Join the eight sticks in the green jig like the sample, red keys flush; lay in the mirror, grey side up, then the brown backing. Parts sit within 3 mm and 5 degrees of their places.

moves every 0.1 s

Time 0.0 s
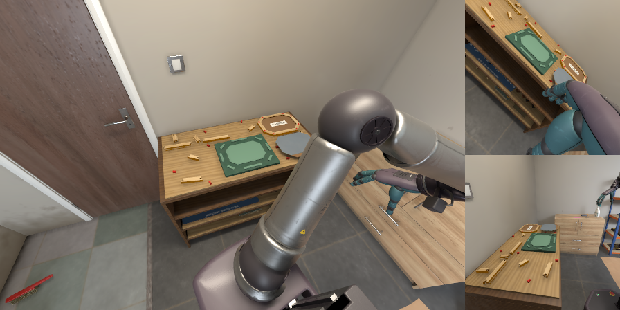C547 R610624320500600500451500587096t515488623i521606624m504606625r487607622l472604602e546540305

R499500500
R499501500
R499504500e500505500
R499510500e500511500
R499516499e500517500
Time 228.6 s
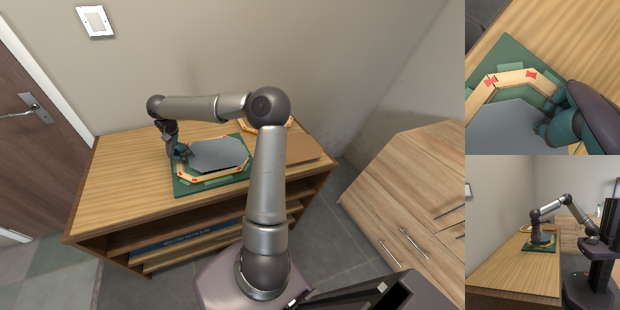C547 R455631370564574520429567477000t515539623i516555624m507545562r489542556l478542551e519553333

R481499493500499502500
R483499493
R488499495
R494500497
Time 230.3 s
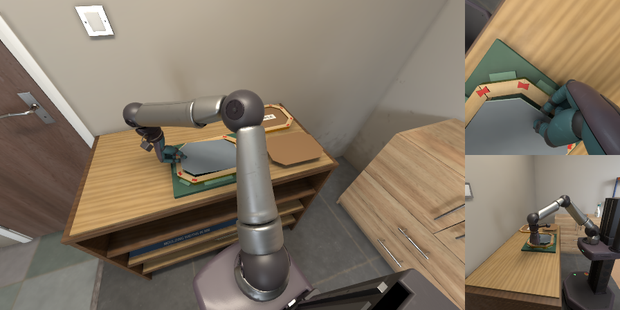C547 R449631368577558526445581483000t516541623i517553624m507545562r490543556l478542551e504556334

R500496499509501482500
R501495499510501482500
R501495499510501482500
R501494499511501483500
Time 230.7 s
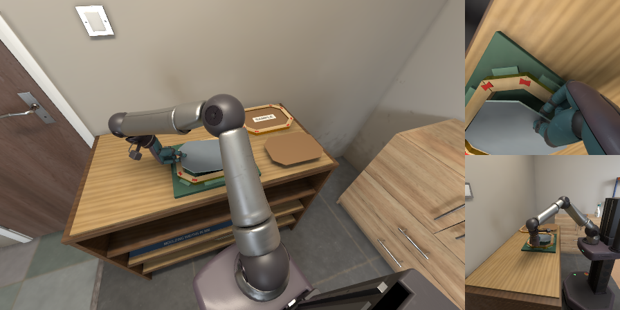C547 R450629368588536530464593494000t516540623i517552623m507545562r490543556l478542551e494557332

R501494500511501483500t504530484i505475485
R502494500512502483500
R502495500512502484500e472505489
R502495500511502486500e473502485
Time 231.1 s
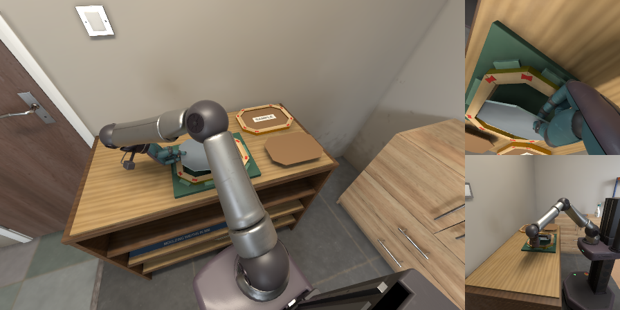C547 R450626368594513531484598508000t516540623i517551623m507545562r490543556l478542551e484560330

R502495500509502488500t505532483i505477487e475501484
R502496500507501491500e481501487
R502497500505501493500e486501490
R502498500503500496500
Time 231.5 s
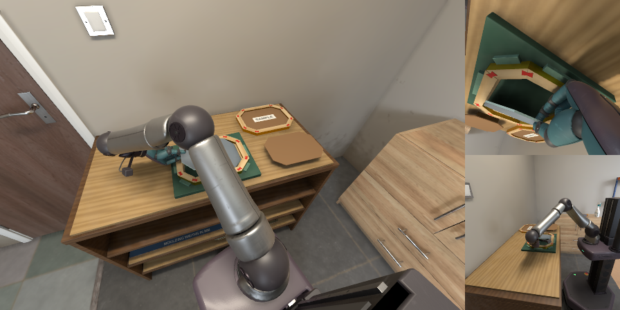C547 R451624368595498530496598518000t516539623i517550622m507545562r490543556l478542551e477560325

hold
hold
hold
hold
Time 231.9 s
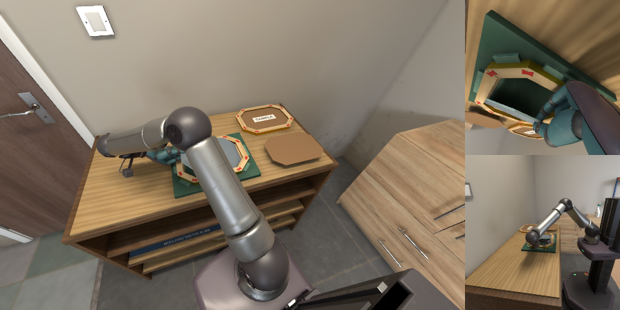C547 R451624368595496530498598519000t516539623i517550622m507545562r490543556l478542551e476560324

Rt506533482i505478488
R502499500
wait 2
R502499500
hold
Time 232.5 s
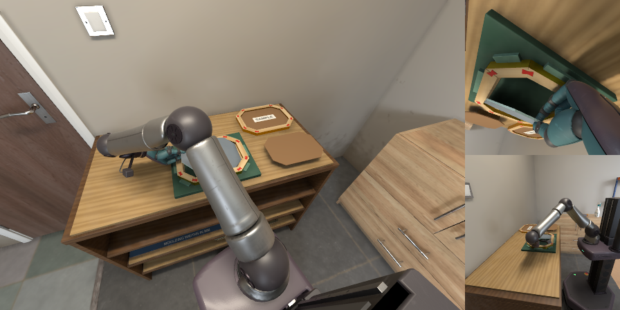C547 R451624368595497530498598519000t516539623i517550623m507545562r490543556l478542551e476560324

hold
R503499500501500499500
R504499500502501498500e495499495
R505499500e495498493
R505499500e495498493
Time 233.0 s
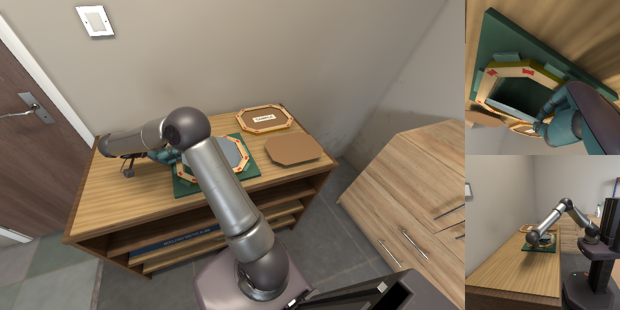C547 R452624368595495530499598520000t516539623i517550623m507545562r490543556l478542551e476559323

R505499500500500499500t506534481i504479488e498498496
hold
hold
hold
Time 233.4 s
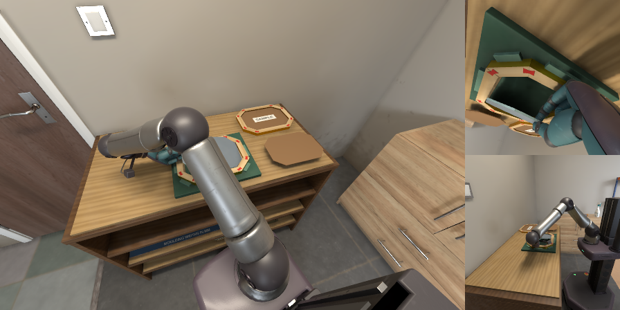C547 R452624368595495530499598520000t516539623i518550622m507545562r490543556l478542551e475559322

R504501500498500502500t506531484i503481491
R503501500496500505500t505528486i502485493
R503502500494499508500t505525488i502487495
R503503500492499511500t505523489i501489495
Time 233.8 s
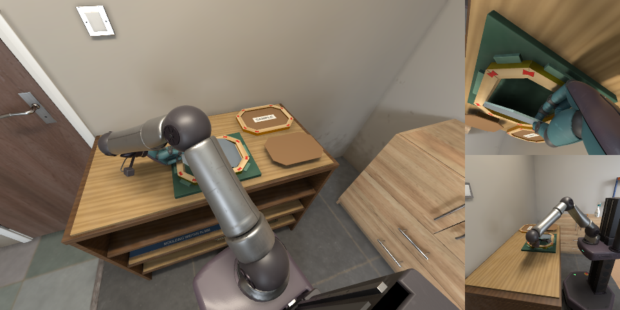C547 R452625368595501531494599516000t517539623i519551623m507545562r490543556l478542551e477558322

R503504500490498513500t504522490
R504504500489498515500t504521491i500489496
R504503500488498517500t505520491i501491496
R504503501489498518500
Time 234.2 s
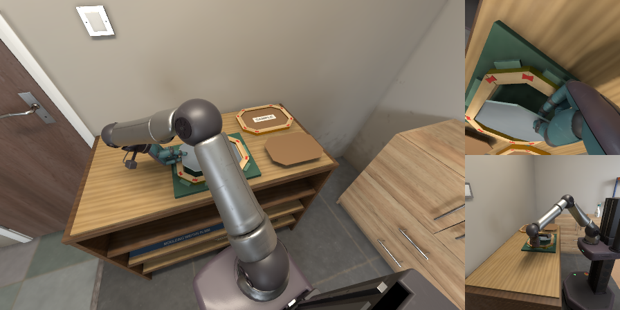C547 R451627368592521532477597503000t516541623i518553624m507545562r490543556l478542551e484554323

R505502501490499518500t504517493i501488495
R504502501490499518500t505515493
R505502501490499519500
R505501501491499519500t505513494
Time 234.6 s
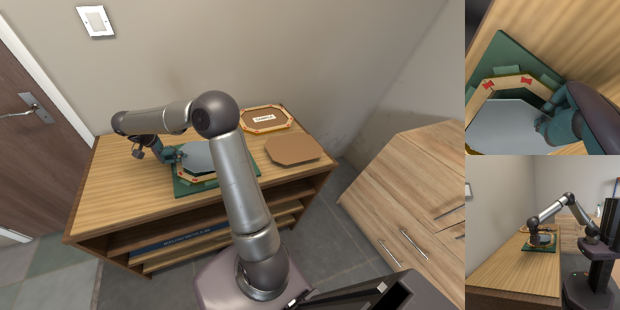C547 R451629368585544529456590491000t516543622i516556625m507545562r490543556l478542551e493550323

R505501501491500519500t504512495i503485494
R504501501492500519500
R504501501492500517500e529495502
R504501501494499515500i502483493
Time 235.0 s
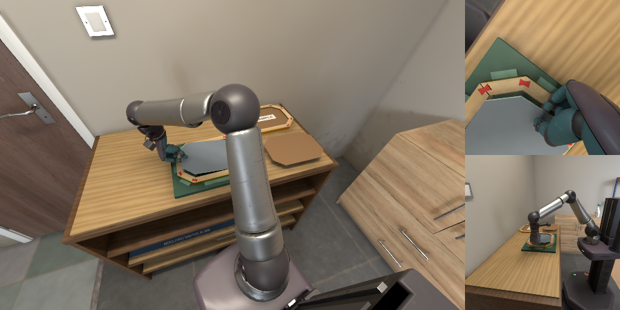C547 R451630368573564524438576482000t517544622i517556625m507545562r490543556l478542551e502547323

R504501501495500511500t503511496i501484494
R504501501496500509500
hold
hold
